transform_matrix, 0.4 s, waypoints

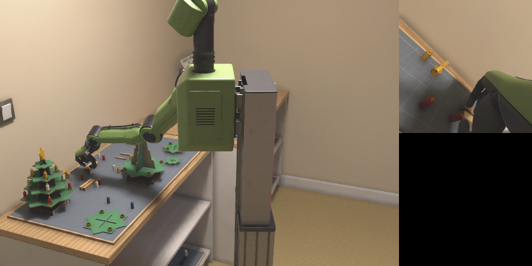R 588 -510 43, -12 -24 -96, 89 -45 0, 13, tips 17 27 106, 17 66 108, 6 43 74, -10 40 66. Base. Camera 28 1277 949, 3 -92 -38, -100 -2 -1
matrix: 0.437 0.892 -0.119 0.588 0.859 -0.452 -0.238 -0.510 -0.266 0.002 -0.964 0.043; gripper: 0.013; thumb: 0.017 0.027 0.106; index: 0.017 0.066 0.108; middle: 0.006 0.043 0.074; ring: -0.010 0.040 0.066
base: 0.000 0.000 0.000

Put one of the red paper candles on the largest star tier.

matrix: 0.425 0.898 -0.113 0.588 0.867 -0.440 -0.233 -0.510 -0.259 0.001 -0.966 0.022; thumb: 0.017 0.027 0.107; middle: 0.006 0.043 0.073; ring: -0.010 0.040 0.065
